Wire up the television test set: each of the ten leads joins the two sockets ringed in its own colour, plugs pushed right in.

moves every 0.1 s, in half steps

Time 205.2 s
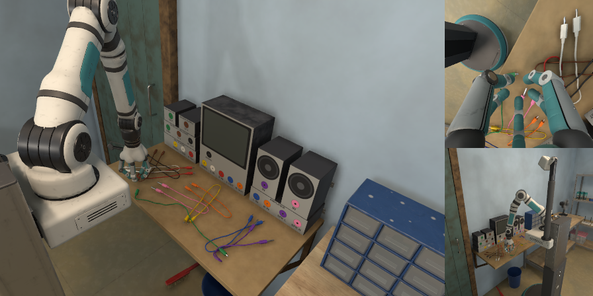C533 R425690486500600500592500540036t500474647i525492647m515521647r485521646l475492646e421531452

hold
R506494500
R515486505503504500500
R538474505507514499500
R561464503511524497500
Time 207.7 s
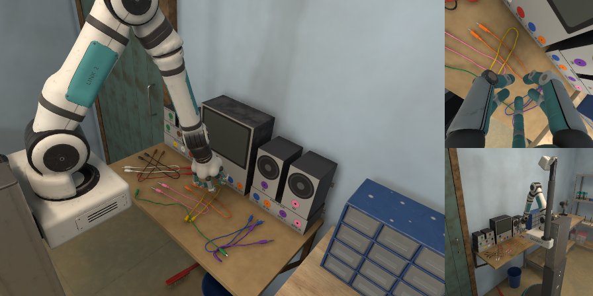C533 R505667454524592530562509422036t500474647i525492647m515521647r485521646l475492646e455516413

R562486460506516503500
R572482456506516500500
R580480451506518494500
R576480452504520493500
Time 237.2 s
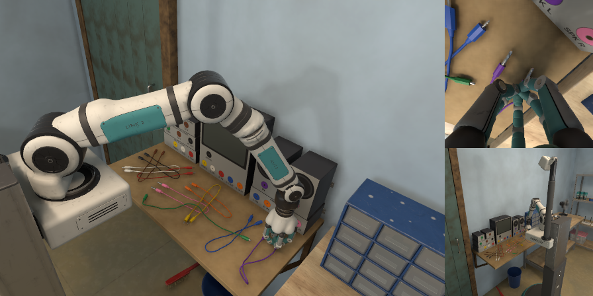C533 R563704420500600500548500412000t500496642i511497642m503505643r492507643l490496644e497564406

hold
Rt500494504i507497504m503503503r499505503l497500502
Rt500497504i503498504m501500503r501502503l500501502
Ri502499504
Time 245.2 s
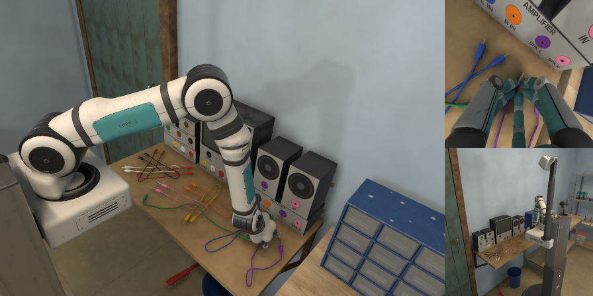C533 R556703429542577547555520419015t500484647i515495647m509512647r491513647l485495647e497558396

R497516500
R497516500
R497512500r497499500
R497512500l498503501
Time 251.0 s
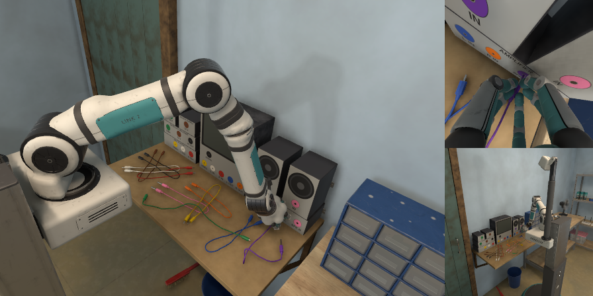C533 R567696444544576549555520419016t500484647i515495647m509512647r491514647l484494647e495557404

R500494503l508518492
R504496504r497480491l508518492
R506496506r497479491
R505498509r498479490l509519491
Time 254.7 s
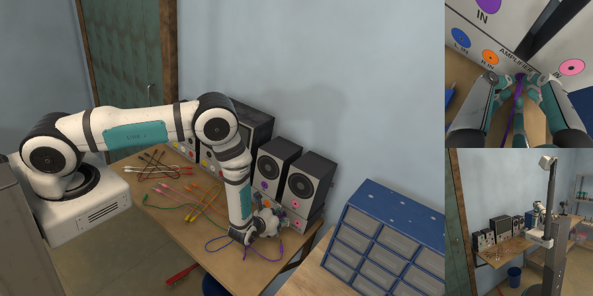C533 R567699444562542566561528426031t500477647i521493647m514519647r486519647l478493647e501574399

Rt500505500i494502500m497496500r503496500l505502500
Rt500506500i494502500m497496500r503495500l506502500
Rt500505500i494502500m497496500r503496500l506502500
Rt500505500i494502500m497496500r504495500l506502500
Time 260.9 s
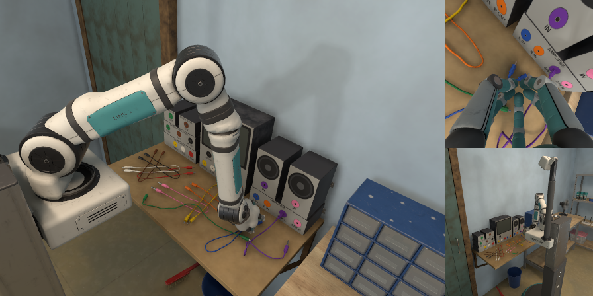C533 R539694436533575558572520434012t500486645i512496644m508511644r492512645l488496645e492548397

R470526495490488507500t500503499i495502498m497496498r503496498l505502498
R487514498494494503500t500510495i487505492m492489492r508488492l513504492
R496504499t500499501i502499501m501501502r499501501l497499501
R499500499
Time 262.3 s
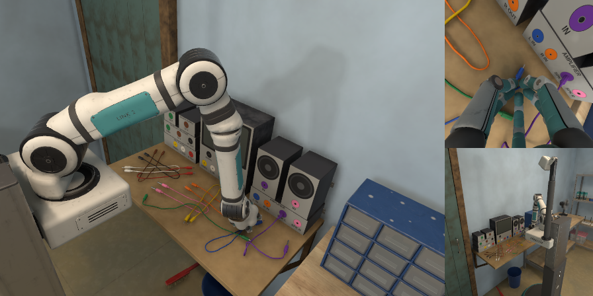C533 R539698441528578556574519436015t500484647i514495646m509513647r491512646l485495646e493551401

R512504527
R511506526
R511506526
R508508523
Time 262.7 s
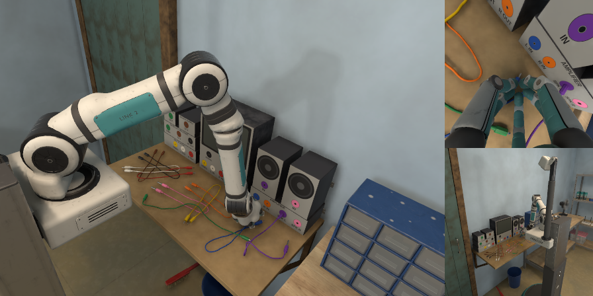C533 R541699447528578556574520436015t500484647i514495646m509513647r491512646l485495646e493554405

R507510519
R504510510
R501510504
R499514501
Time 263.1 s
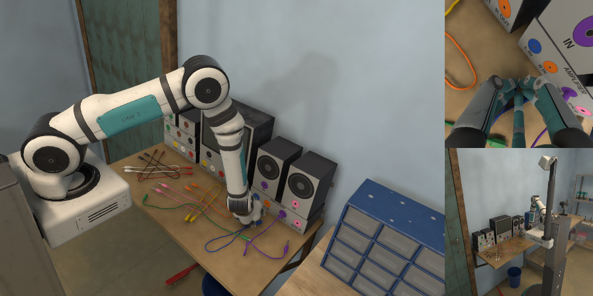C533 R543702450528578556574520436015t500484647i514495646m509513647r491512646l485495646e494556407

R497516500500498500500
R499514499
R499516499
R499514499r497499501l499503501
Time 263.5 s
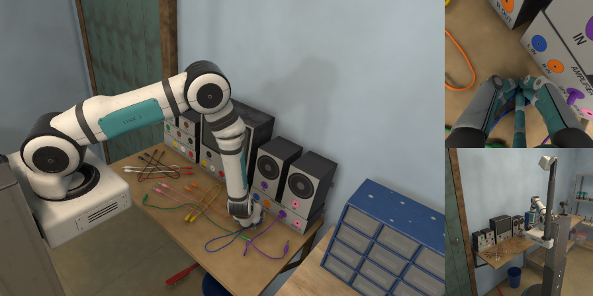C533 R543705450528578557575520437015t500484647i514495646m509513647r494513645l487492646e495559407

R497512500r496499501
Rr494500502l497504502
R499508501r493500503l495505503
Rr492500503l495505502
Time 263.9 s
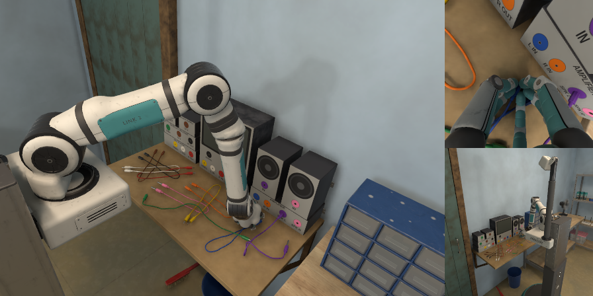C533 R543706450528578557575519437014t500484647i514495646m510513647r496513645l488492646e496560407

Rr491500503l494506502
Rr490500503
Rr489501503l494507502
R499510501r488501503l493507502
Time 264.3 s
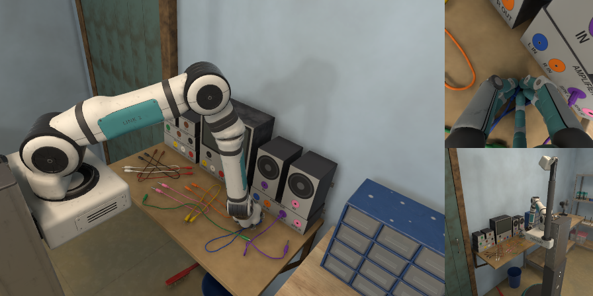C533 R543706450528578557575519437014t500484647i514495646m510513647r495512645l487492646e495560407

R499512501r487500503l493508502
R499514501l493509502
Rr486501504l492509502
Rr485501504l492510502
Rr484501504
Rr484501505l491511503
Rr483501505
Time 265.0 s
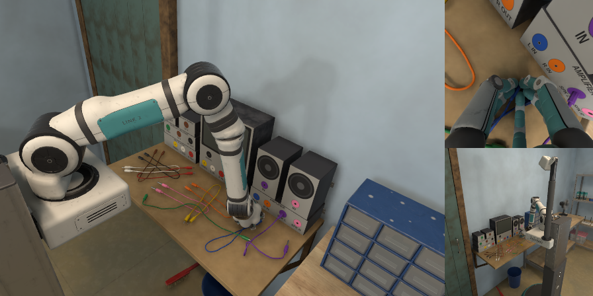C533 R543706450528578556575519437015t500484647i514495646m510513647r494512646l487492646e496560407

Rr482501505l491512502
R497508500l490513502
R497502500r482501504l490514502
R497494500r482500503l491514501
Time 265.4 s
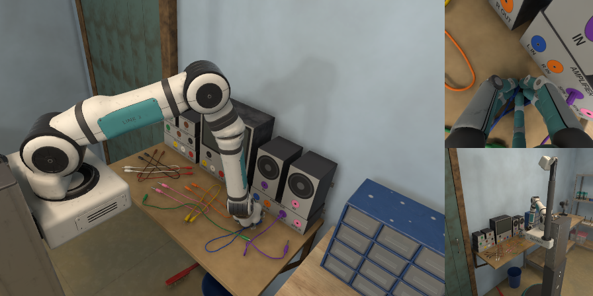C533 R543704451528578557575519437017t500484647i514495646m509513647r490515648l483494648e495559407

R496486499
R486488497501506499500r487497501
R475492497501512499500r492494499l498510499
R463492496503516500500r496491497l501510497
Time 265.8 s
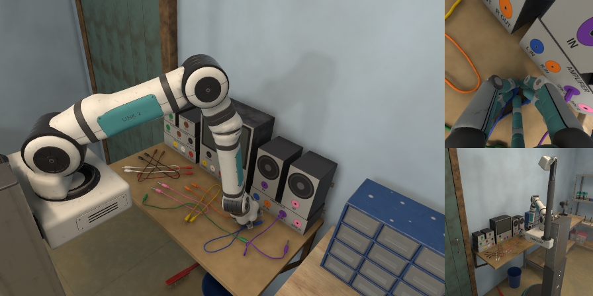C533 R540702450531577556571520432024t500484647i514495646m509513647r480520651l476499650e494556408

R459490498503518500500r499489496l503510496
R465492498501516499500r501487495l506510495
R470498498500512500500r503485495l508509495
R482502498500508500500r505484494l509509494
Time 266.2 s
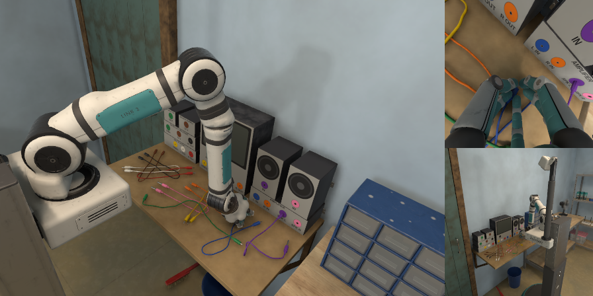C533 R533701450537577552563520425023t500484647i514495646m509513647r481518650l476498649e492553411

R492504497r506484493l511509494
R497510497r506485493l512508494
R499516499r506485493l512508494
R500516500r505485493l512508493
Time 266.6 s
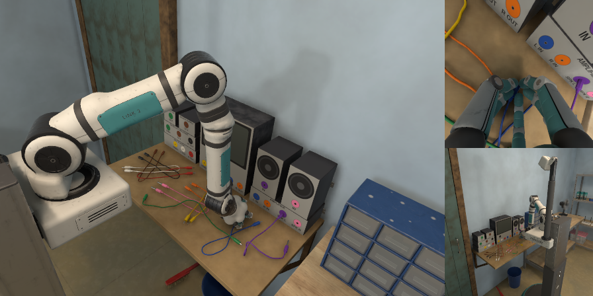C533 R533704450538576552563520425017t500484647i514495646m509513647r490515648l483495648e492555412

R499512499r504485493l511508493
R499508499
Rr498487494
Rl506512495
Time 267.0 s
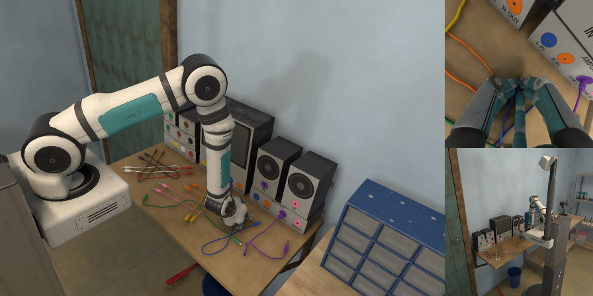C533 R533705450538577552563520425014t500484647i514495646m510513647r495512645l487493646e493557412

Rt500502500i499501500m499498500r496493498l501508498
R499500501t500505500i496502500m497496500r496498500l499504500
Rt500505500r496499501l498503501
Rt500506500i496501500m496495500r496499501l498502501
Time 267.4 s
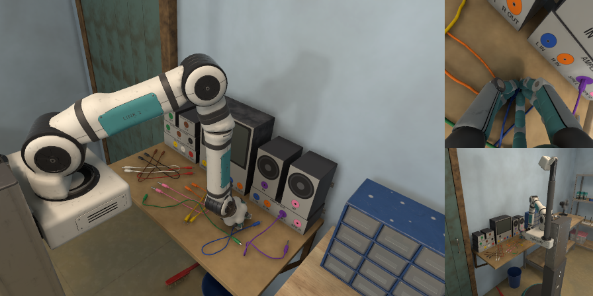C533 R533705450538577552563520425011t500488647i512496647m508511647r494514646l486493646e493557412

Rt500506499i495501500m496495499r496499501
Rt500507499i495502500m495494500
Rt500507499i493502501m495493501
Rt500504498i492502501m495493500r498498500l500503500
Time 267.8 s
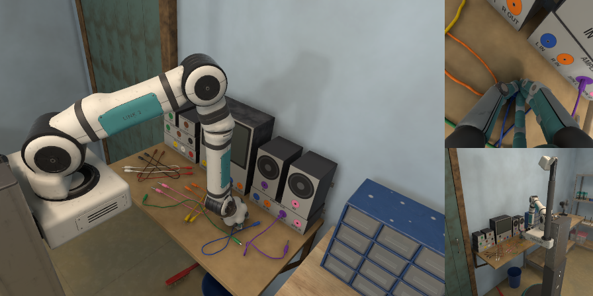C533 R533705450538576552563520425008t500491649i511497650m506509652r494514646l486493646e493557412

Rt500505497i492502497m495493495r500495499l503504499
Rt500500497i498500495m500499495r498498499l500503499
R500498500t500490499i508497496m506506495r494503500l494501500
Rt500483501i517494499m510513498r491507501l489499501
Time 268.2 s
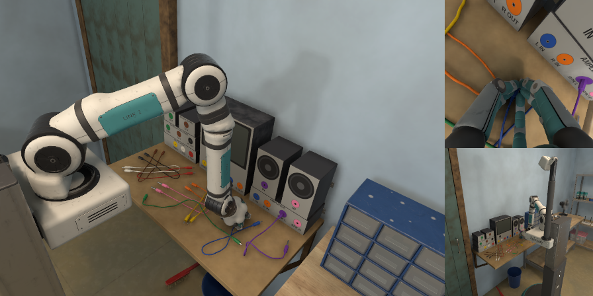C533 R533705450538576552563520425013t500486647i513496648m507511647r492515645l484493646e493557412

R499496499t500485500i513495499m509512499r491507502l489499501
R496494499i509497499m506508500r491507501l490500501
Rr493505501l492500501
R499494499l494500501
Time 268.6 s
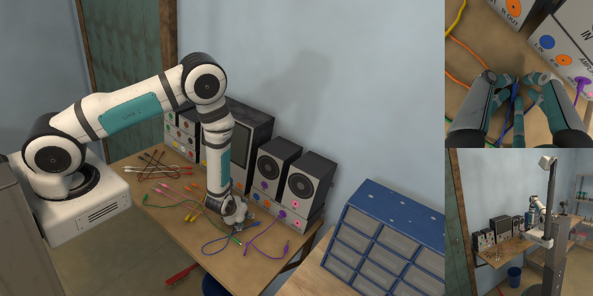C533 R533704450538576552563520425036t500474647i524492647m515521647r485521646l475492646e493556412

R499492499r496503501l495500501
R499484499
R497476497t500502500i498501500m499498500r501500500l501500500
R489468486501502499500t500506500i495502500m497495500r504496500l506501500
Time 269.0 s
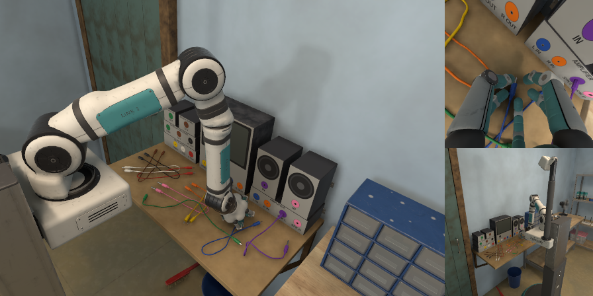C533 R532700450538576552563520425037t500475647i524492647m514520647r482523647l472492647e491553412

R479466473503502497500r507493500l510502500
R472478460504500496500t500506500i495501500m496495500r507491500l512503500
R467494451506500497500t500506500i495501500m496495500r504495500l506501500
R468500453504500499500i495501500r503495500l505501500
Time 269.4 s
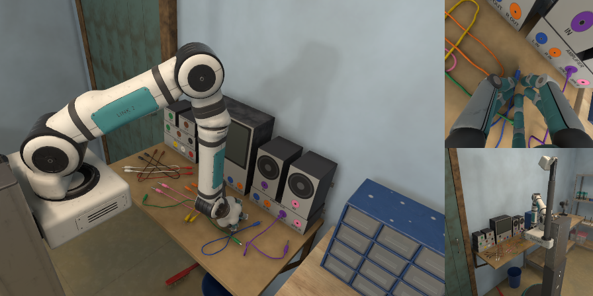C533 R526697440540574554562521425020t500483647i518494647m510514647r489516647l482494647e491549405

R472500463503500497500t500504498i494502497m496495497r504495497l506502497
R483498480t500501499i498501499m499499499r502498499l502501499
Ri499500500r501499500
Rt500499501
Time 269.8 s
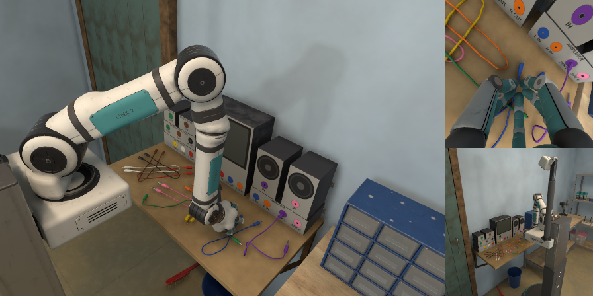C533 R524697437541573555563521425015t500485646i515495646m508512646r491513646l485495646e492549401

Ri500500501m501501501
hold
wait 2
R505500509499494501500
R511500517496490504500
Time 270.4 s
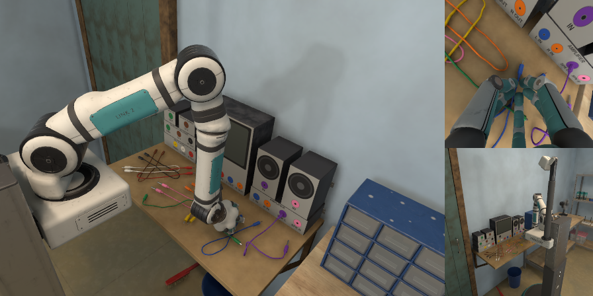C533 R525697438539574555565521427016t500484647i515495647m509513647r491513647l485495646e492549402

R515500522493488504500
R517502523494486503500
R518504524494486503500
R515504524493486504500
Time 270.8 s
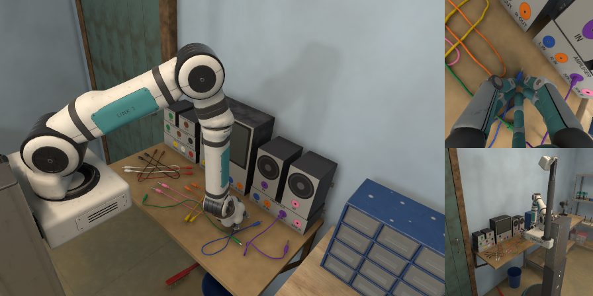C533 R528698444531578555571519433016t500484647i515495647m509513647r491513647l485495646e491549405

R515504524493486504500
R517506523493488504500
R514510520494490503500
R510510516496490501500
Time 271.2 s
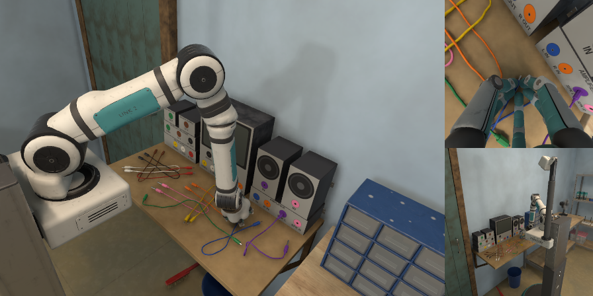C533 R531700449524581554577518438016t500484647i515495647m509513647r491513647l485495646e491551408

R505512509
R503512506499498501500
R500514503
R497516500
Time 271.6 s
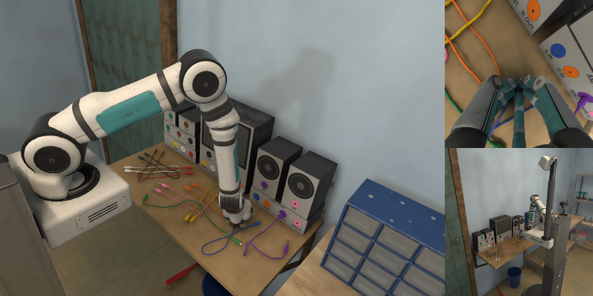C533 R532704450522582553578518440015t500484647i515495647m509513647r492513646l486494646e492554409

R499514499
R499514499l499502501
R499512499r497499500l499503501
R499512499r495499501
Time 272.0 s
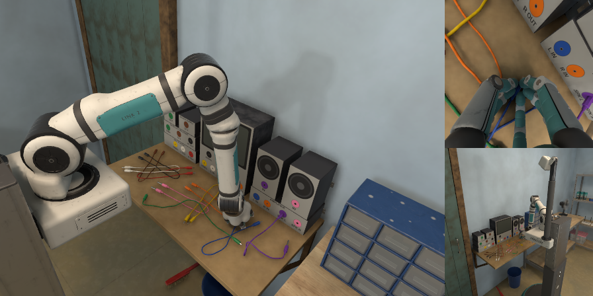C533 R532706450522582553578518440014t500484647i515495647m510513647r495513645l488492645e493556409

R499510501l496504502
R499508501r493500503
Rr492500503l495505502
Rr491500503l495506502
Rr490500503l494506503
R497508500r489500503l494507503
R497510500l493508503
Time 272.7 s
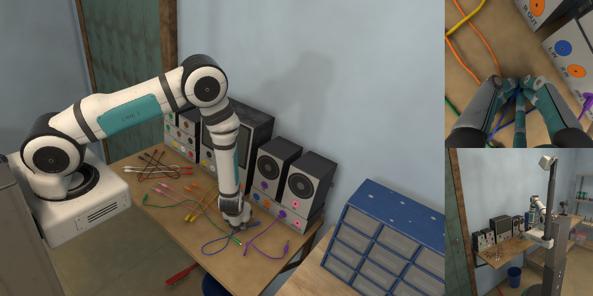C533 R532706450522582553578518440016t500484647i515495647m510513647r495514646l488491646e493556410

Rr488499503l493508502
R500512500l492509502
Rr487498503
Rr486498503l491510502
Rr485498503
Rl491511502
R497510500r484498503l491512502
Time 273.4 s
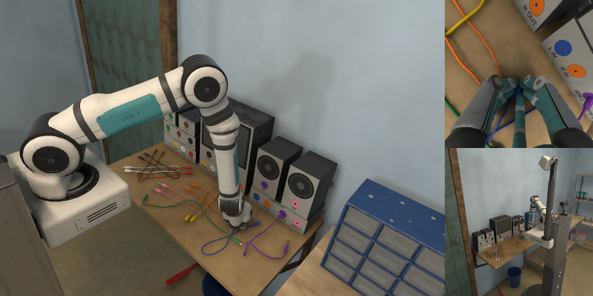C533 R532706450522582553578518440016t500484647i515495647m510513647r494513646l487491646e494557410

R497504500r484498503l490512502
R497498500r483498503l490513502
R496490499r484497503l491514502
R494480497r486496502l494514501
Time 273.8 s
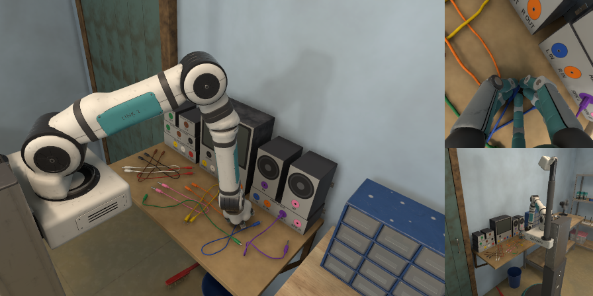C533 R532704450522582553578518440020t500484647i515495647m510513647r486517649l479495649e493555410

R489468494r489494500l497513499
R482456495501504499500r494492498l502511497
R469450505503508497500r498489497l506511496
R456450518504512499500r501487495l508511495
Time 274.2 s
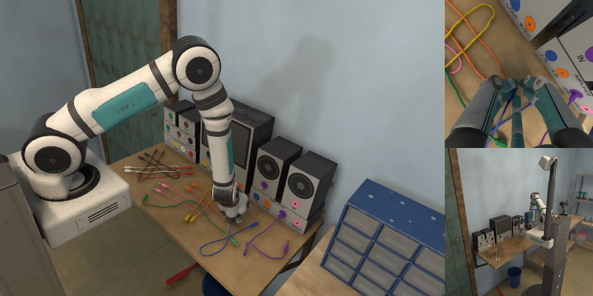C533 R528695451525581553575518437024t500484647i515495647m510513647r480519651l474498651e488547410

R447462532504514499500r503485494l510511494
R444480543504516499500r504484493l512510493
R447494548504516499500r506484493l513510492
R449502551504516496500r506484492l513510492
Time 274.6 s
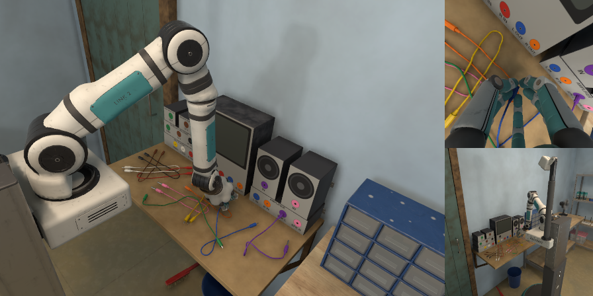C533 R516691461533579552567519429020t500484647i515495647m510513647r486517649l479496648e481541419

R454506556504518496500r506483492l513509492
R461510560504518499500r504483492l512509493
R476512567504516499500r503483492l511510493
R492514569504514496500
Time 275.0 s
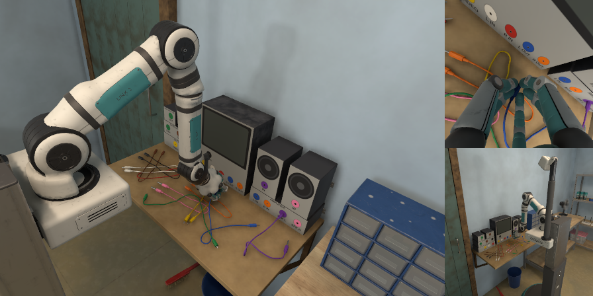C533 R509693475541577550558520421016t500484647i515495647m510513647r492514647l485493646e474544433

R510514568503510497500r500484493
R524512563501508499500
R529508550501506499500r499484493l508513494
R525506534
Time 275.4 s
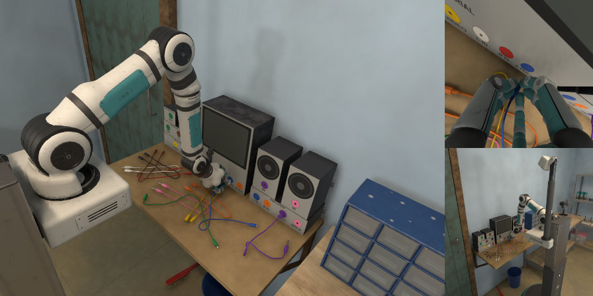C533 R514696488545576548554520418016t500484647i515495647m510513647r492514647l486493646e471549442

R517502520r498484493l507514494
R508500509
Rr498483493
Rl507515494
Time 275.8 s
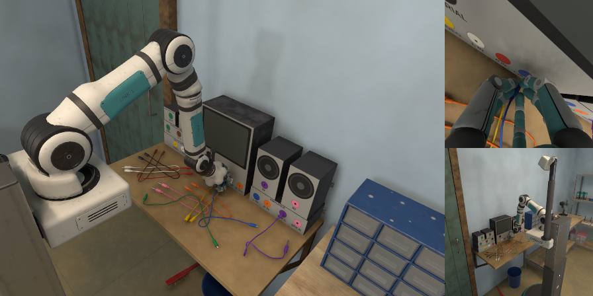C533 R516697490545575548554520418016t500484647i515495647m510513647r492514647l486493646e471550443

R500498497r497483493
hold
Rl507516494
Rr497482493
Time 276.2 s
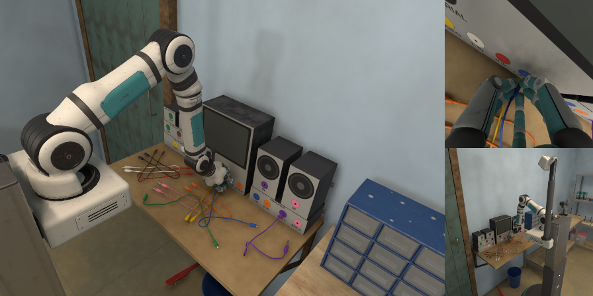C533 R516697490545575548554520418016t500484647i515495647m510513647r492514647l485493647e471550443

Rr496482493l507517493
Rl507517493
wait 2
R500498497r496481492l507517492
R501498496l507518492
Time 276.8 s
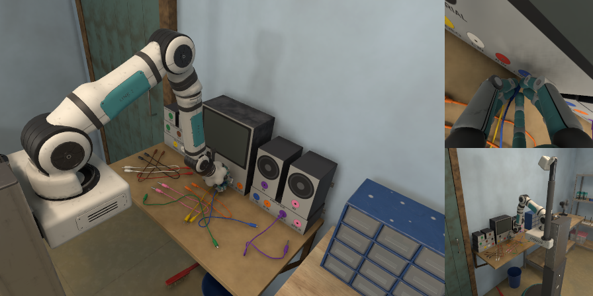C533 R516697490545575548554520418016t500484647i515495647m510513647r492514647l485494647e471550443

Rr495481492
hold
hold
Rr496480492l508519492
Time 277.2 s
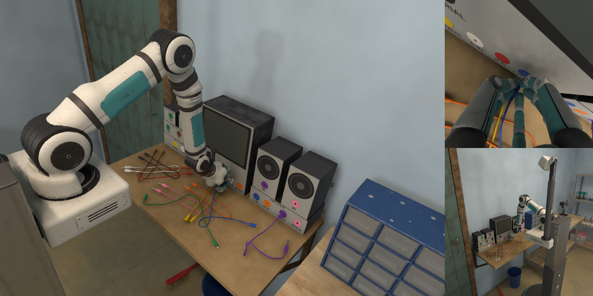C533 R516697490545575548554520418016t500484647i515495647m510513647r491514647l484494647e471550443

R500498500500504500500
R503498503500508500500r496480491
R506498506500506500500l508519491
R508498506r496479491
